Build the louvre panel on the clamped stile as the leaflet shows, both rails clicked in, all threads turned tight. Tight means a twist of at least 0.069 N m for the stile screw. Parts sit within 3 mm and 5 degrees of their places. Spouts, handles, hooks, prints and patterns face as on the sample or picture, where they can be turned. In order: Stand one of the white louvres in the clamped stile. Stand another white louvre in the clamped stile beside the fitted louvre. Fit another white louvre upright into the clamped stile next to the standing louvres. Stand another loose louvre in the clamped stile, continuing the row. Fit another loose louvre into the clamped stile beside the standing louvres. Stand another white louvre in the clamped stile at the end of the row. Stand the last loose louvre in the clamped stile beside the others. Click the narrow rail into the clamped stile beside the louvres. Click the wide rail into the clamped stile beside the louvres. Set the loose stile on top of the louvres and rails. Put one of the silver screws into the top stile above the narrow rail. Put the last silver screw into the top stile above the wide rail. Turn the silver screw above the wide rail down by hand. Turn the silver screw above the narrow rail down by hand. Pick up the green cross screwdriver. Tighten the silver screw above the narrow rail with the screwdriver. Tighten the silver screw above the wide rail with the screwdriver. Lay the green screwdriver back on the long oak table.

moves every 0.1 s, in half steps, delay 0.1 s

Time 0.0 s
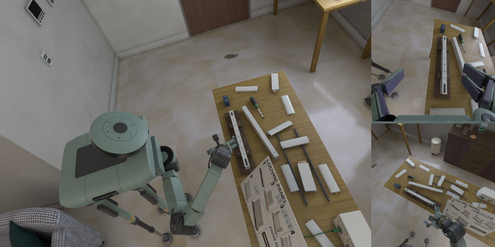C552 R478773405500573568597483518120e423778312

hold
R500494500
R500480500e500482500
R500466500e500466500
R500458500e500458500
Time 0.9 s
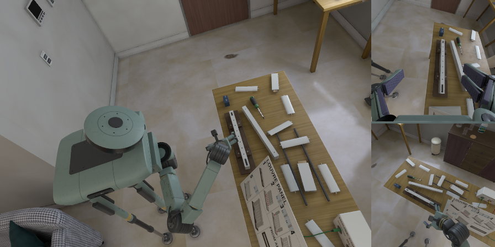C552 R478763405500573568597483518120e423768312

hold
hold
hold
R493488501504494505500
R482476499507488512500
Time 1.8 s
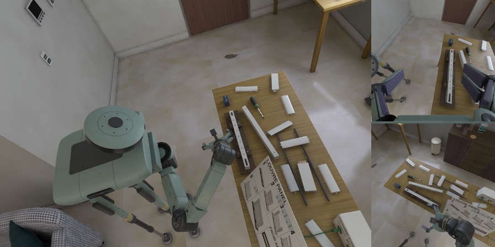C552 R471754405478564573594495533120e429770314

R442422485514456533500e551488528
R442420482512452531500e555484533
R446424477510450528500e553484534
R447426473507448528500e553484537
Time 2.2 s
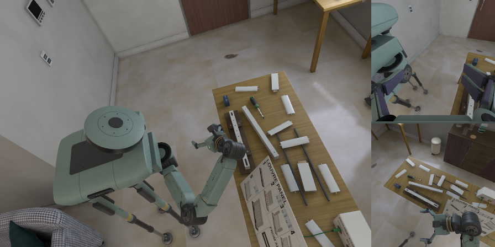C552 R457735401437545564575513565120e443767322

R455436470503450523500e549484538
R463444470501452517500e574518553
R470452473502456512500e617566588
R479462474500458510500e622578610
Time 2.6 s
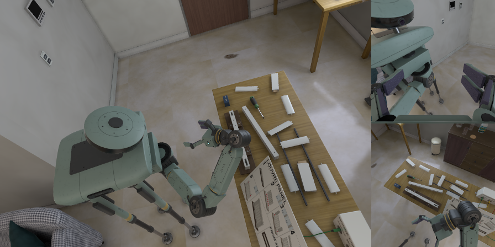C552 R448722395415534541549520585120e453766329

R486470470499458508500e610564633
R488468466498454504500e596544648
R494472464500452500500e580524659
R501478463500450497500e558512658
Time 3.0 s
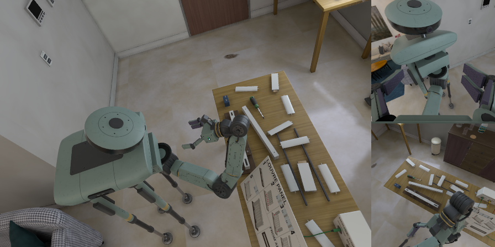C552 R445715389405530511518521596120e477779357

R510484461501446494500e543498674
R521492462502446490500e524488679
R534500465504446486500e504472684
R542508469508450481500e480460686
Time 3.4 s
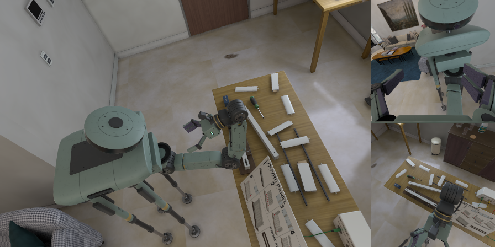C552 R447711380409535476482520596120e486779393

R553518470511452478500e458442683
R565528476515454477500e437430667
R576536483518458475500e421414641
R590544487524460473500e410400611
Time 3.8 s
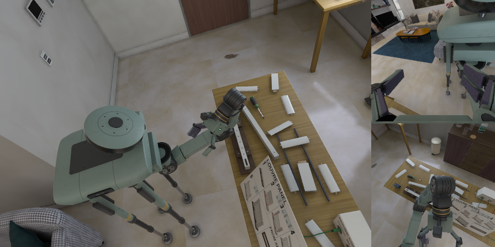C552 R458715374429550451453517587120e478767430

R595548493527466476500e414398572
R591550498528472477500e429408537
R578544501525478480500e446424513
R554530503517486486500e467452501
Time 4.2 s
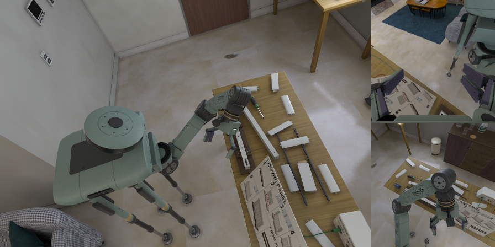C552 R480726372454573449434511575120e459743447

R530516502509492492500e483474498
R513506500505496496500
hold
hold
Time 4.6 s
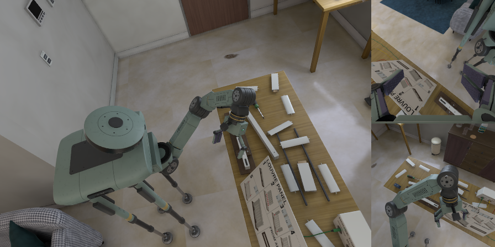C552 R486729373460578452431509572120e457740446

hold
hold
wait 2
B503499502
B511498509
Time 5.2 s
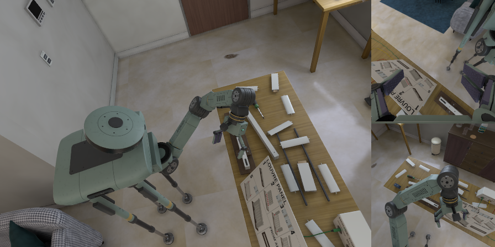C552 R486729373460578452431509572120e457740446

B522496518
B534494528
B544493536
B553492543
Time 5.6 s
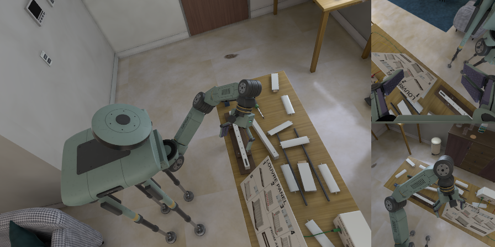C552 R497729383464578449427509567120e463740452

B559491548
B561491550
B562491551
B563491552
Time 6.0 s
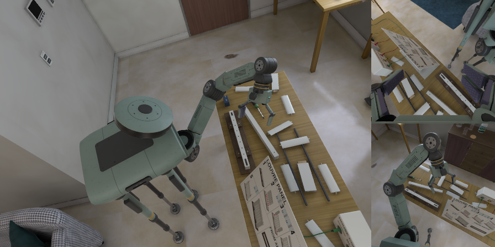C552 R522729408471578445418509556120e477740471

R501502502 B560491549
B553492543
B547492539
B537494531
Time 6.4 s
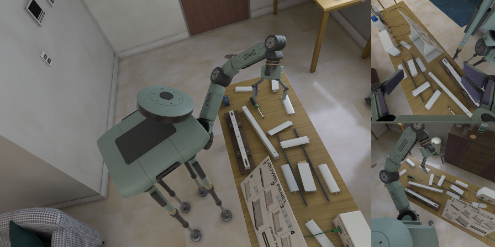C552 R543729437480578441410509543120e489740494

B527495522
B515497513
hold
hold
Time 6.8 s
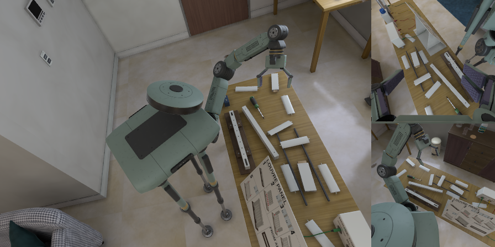C552 R550730450483578440408509538120e493740505

hold
hold
hold
hold
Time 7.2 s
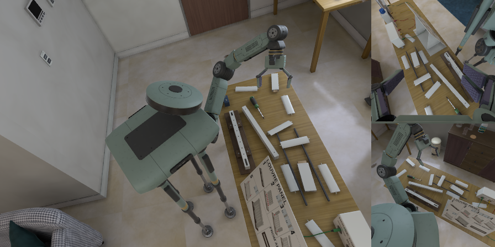C552 R549730449483578440408509538120e493740505

R505514496500500497460
R509532492503502495460
R517558486507504489460
R525580480510506484460
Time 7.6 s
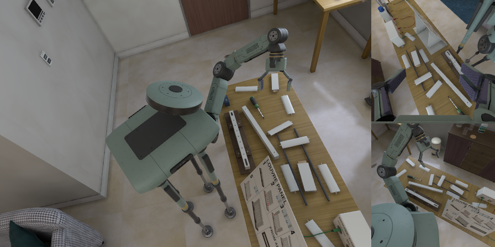C552 R551735448485580442409511539110e493742506

R528592477513508482460e503530516
R531596478518510481500e502526512
R529598479521516478500e509524508
R529600479524522478500e515522503
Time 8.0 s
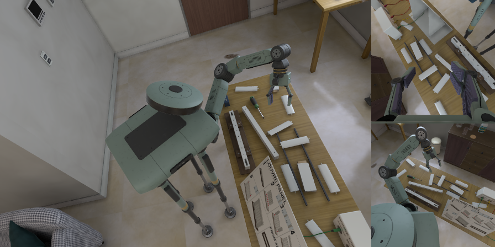C552 R558758442494589454416520550069e495750509

R529600479529526479500
R528596480531532481500
R529598479532538482500
R529598482533540484500
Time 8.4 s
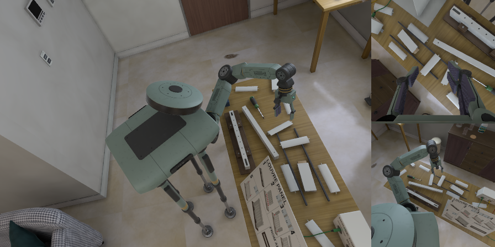C552 R564780438499597476434517573066e502754507

R530598483531542488500
R530596483527542491500
R530598483522542492500
R530598483517540496500
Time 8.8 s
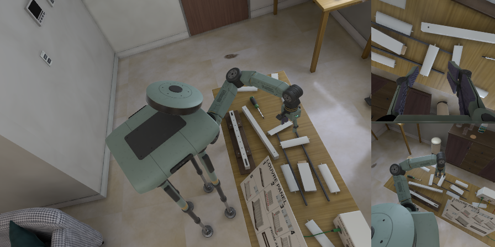C552 R571802434502600497462503593066e512759502

R530594483510536500500
R527588486505532503500
R518566491503524503500
R509538495498514501500
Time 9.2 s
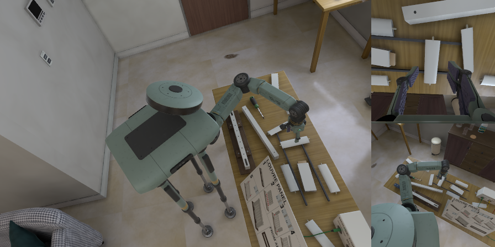C552 R577821431500600503486497599066e519768499

R503518497498508501500
hold
hold
hold
hold
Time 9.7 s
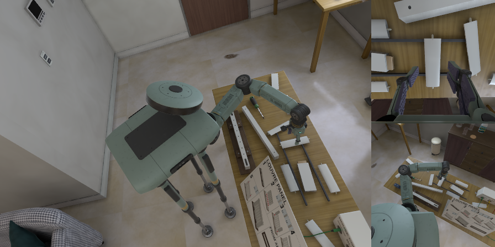C552 R577823431499600502489498599066e520769499

hold
hold
R500510500
R500520500
R497536500
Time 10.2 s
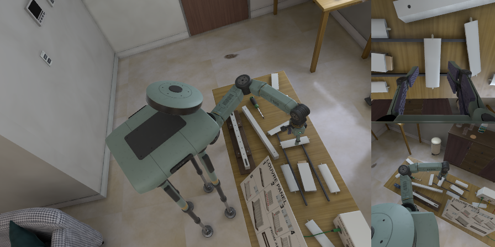C552 R577825431499600502489498599066e520770499

R496546498
R497540500
R500528500
R500522500
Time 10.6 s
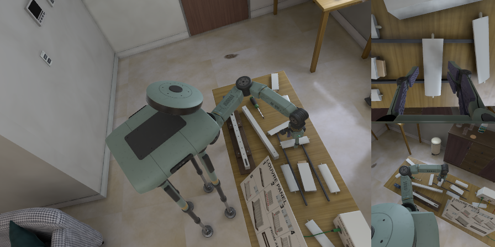C552 R577834431499600502489498599066e520774499

R500518500
hold
hold
R500500500499500498463
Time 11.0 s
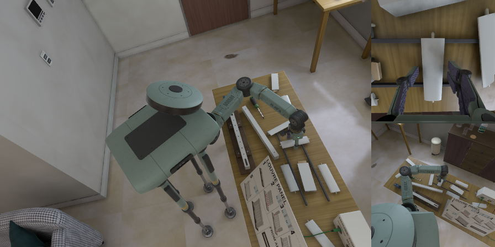C552 R577836431499600502489498599066e520775500

R500500500
hold
hold
hold
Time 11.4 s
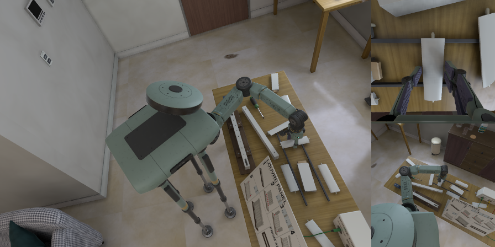C552 R577836431500600501489499599045e520775500

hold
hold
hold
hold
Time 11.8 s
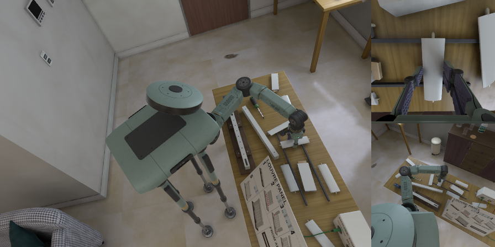C552 R577836431500600501489499599045e520775500

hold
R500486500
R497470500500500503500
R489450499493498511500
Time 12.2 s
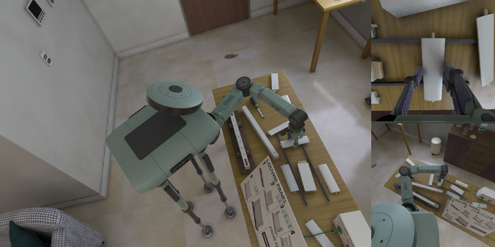C552 R577834431500600501489499599045e520775500

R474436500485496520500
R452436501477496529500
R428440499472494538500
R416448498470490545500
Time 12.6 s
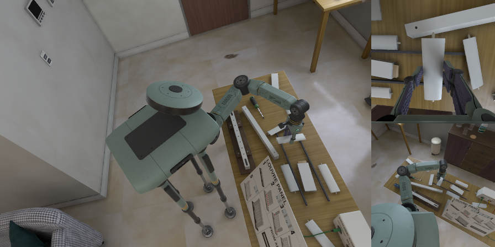C552 R569821430483598488486510598046e517773502

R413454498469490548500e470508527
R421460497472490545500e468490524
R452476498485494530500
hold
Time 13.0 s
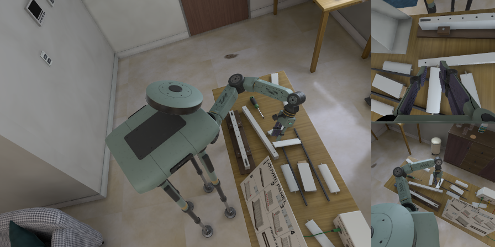C552 R551811430456583467473523593029e511774507

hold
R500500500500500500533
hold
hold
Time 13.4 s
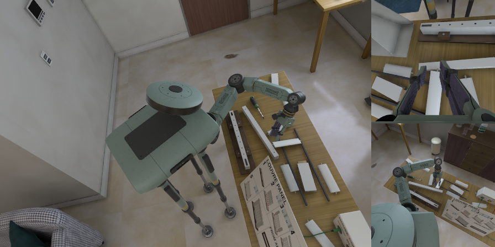C552 R551811430454582466472523593033e510774508

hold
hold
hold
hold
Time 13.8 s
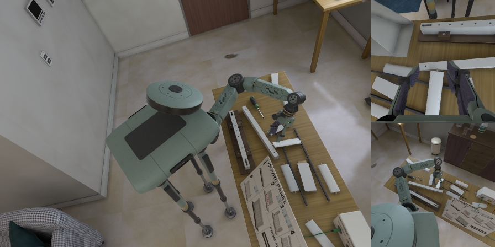C552 R551811430454582466472523593062e510774508

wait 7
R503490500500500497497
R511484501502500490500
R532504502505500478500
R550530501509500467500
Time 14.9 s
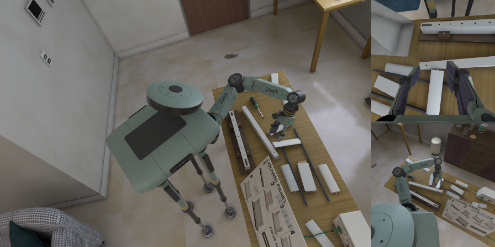C552 R553809430459585467474523594059e510772508

R556544499511502460500
R550544498511504460500
R534534501510504471500
R520528502506504482500
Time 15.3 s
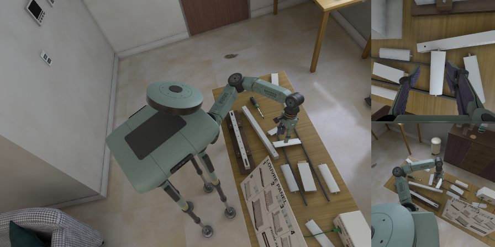C552 R563817430481595474481522596059e510772507

R508514501
R503504500500502497500
hold
hold
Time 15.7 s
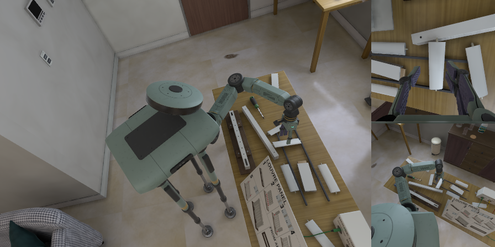C552 R566820430488597477485521597059e510773508

hold
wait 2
R500510500498498501503
R499522498496498501500
R500536497493500501500
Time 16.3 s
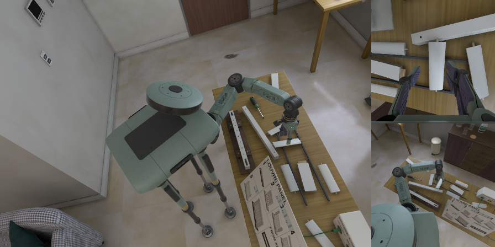C552 R565822430488596476484522596061e510773508

R500544497493500501500
R499540498
R500530500
R500522500
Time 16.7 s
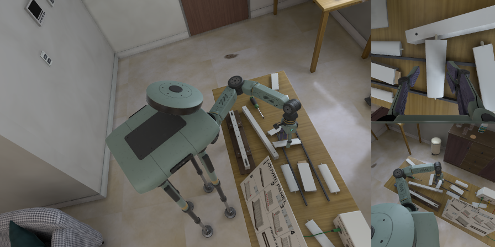C552 R565830430487595473484525595062e509779509

R500514500
R500508500
hold
hold
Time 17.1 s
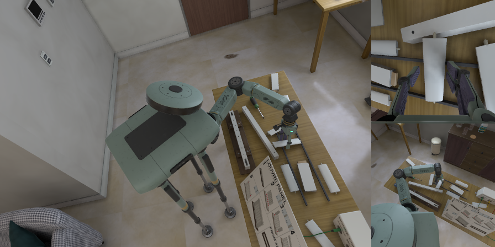C552 R565833430487595473484525595062e509781509

R500500500498500501467
hold
hold
hold
hold
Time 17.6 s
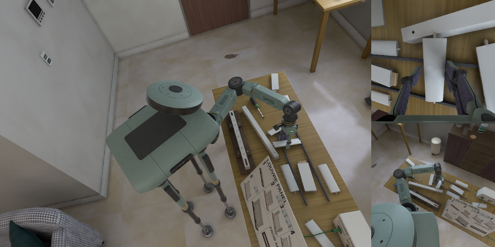C552 R565833430487595472484526595047e509782509

hold
hold
hold
hold
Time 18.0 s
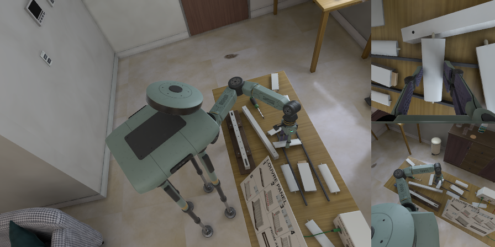C552 R565833430487595472484526595045e509782509

hold
R500488500
R498472501
R492450499498496507500e500470497
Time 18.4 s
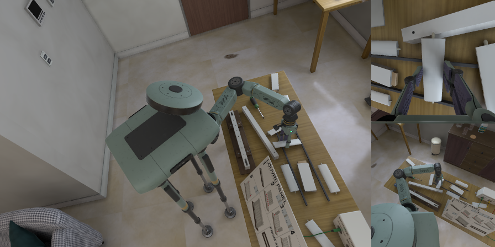C552 R565831430487595472484526595045e509780509

R482436497495494519500
R459436494491490533500
R441444494485488543500
R430450492482486548500
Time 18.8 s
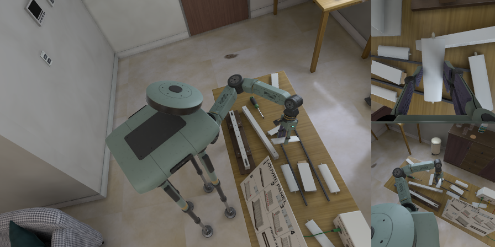C552 R559819429473590466474527593045e508776509

R427456492481486549500
R427460492479488548500
R425462493479486548500e466526522
R424464495478484549500e459532525
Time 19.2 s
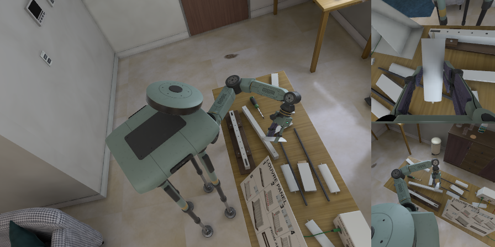C552 R545810427451573452457528586045e505780512

R424464495476484547500e450538530
R424470495477484544500e437544530
R421476494478482546500e430548528
R418482491481480546500e417548528
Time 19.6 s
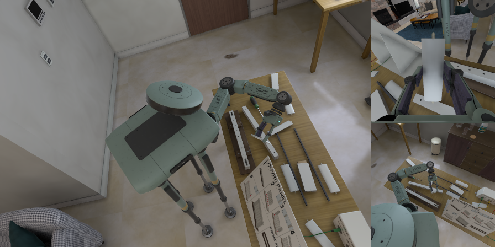C552 R526801426437540433436522573045e489790520

R420494490482480545500e405554525
R426504485483478542500e406548517
R438512478486480537500
R456516477490486529500
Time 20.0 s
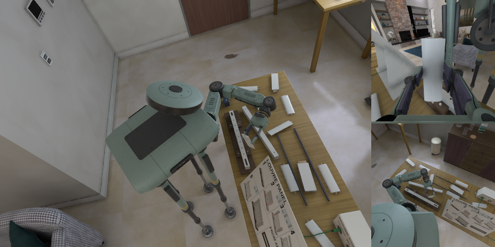C552 R511800424440513421422509562045e474798523

R474514480494490518500
R488508489
hold
hold
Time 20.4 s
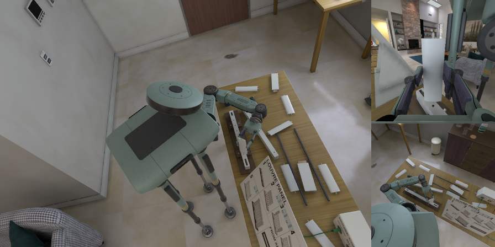C552 R505803419445500416416500555045e465804523

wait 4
R500502500
R500506500500500503500
R500510500
R500510500
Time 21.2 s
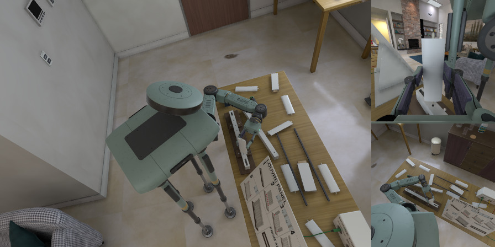C552 R505804419445500416416499555045e465804523

R500510500
R500510500
R500510500
R500510500
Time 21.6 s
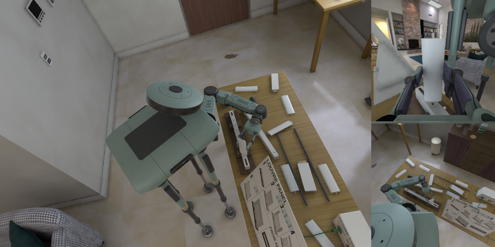C552 R505806419445500416416499555045e465805523

R498510501
R498508501
R500506500
hold
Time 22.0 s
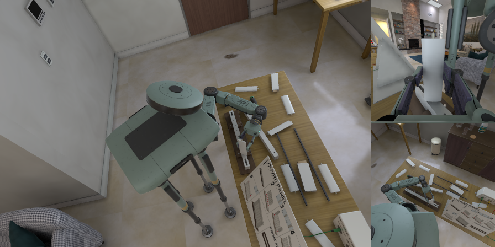C552 R505808420445500416416499555045e464806523

hold
hold
R500500500500500500513
hold
hold
